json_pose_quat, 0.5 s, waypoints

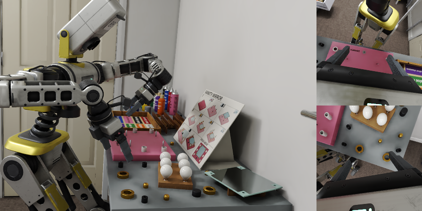R 337 -295 115, 30 37 -88, 78 -63 0, 110. L 258 93 160, -63 -25 -73, -37 93 0, 110. Base. Camera 588 -1154 430, -16 97 -18, 98 17 8
{"right": {"position": [0.337, -0.295, 0.115], "rotation": [0.106, -0.874, -0.418, -0.223], "gripper": 0.110}, "left": {"position": [0.258, 0.093, 0.160], "rotation": [0.360, 0.174, -0.914, 0.068], "gripper": 0.110}, "base": [0.000, 0.000, 0.000]}

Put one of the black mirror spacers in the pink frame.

{"right": {"position": [0.336, -0.295, 0.115]}, "left": {"position": [0.257, 0.093, 0.160]}, "base": [0.023, -0.001, -0.007]}
